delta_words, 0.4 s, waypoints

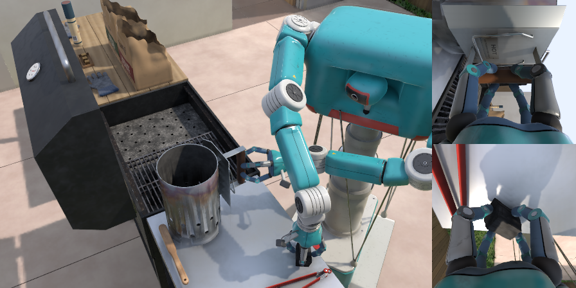R 198 992 637, -1 100 0, 25 0 97, 51, tips 0 -33 123, 26 0 123, 0 31 124, -29 0 123. L 43 858 846, -100 0 -8, 6 -71 -71, 33, tips 0 24 122, 25 0 123, 0 -22 122, -22 0 122. Camera 1016, -3 67 74, 100 5 0

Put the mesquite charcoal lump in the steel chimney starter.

R up 2 close 20t500519493i475500488m500473488r528500487 L right 0 tipaway 0 close 15t500486494i475493487m500522489r521493489
